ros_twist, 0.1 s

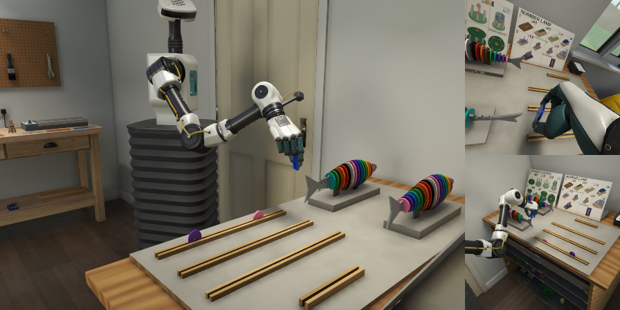R 566 -465 189, 20 9 -98, 50 -86 3, 22, tips 15 22 124, 15 71 125, 7 45 63, -10 43 56, -22 42 51. Base. Camera 653 -1526 439, -25 94 -22, 97 26 -1

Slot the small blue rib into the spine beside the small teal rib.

twist: {linear: {x: 0.175, y: 0.209, z: 0.043}, angular: {x: 0.00, y: 0.00, z: 0.78}}
gripper: {position: 0.006}
thumb: {thumb_x: 0.000, thumb_y: 0.000, thumb_z: 0.000}
index: {index_x: 0.000, index_y: 0.000, index_z: 0.000}
middle: {middle_x: 0.000, middle_y: 0.000, middle_z: 0.000}
ring: {ring_x: 0.000, ring_y: 0.000, ring_z: 0.000}
little: {little_x: 0.000, little_y: 0.000, little_z: 0.000}
cmd_vel: {linear: {x: 0.000, y: 0.000}, angular: {z: 0.00}}
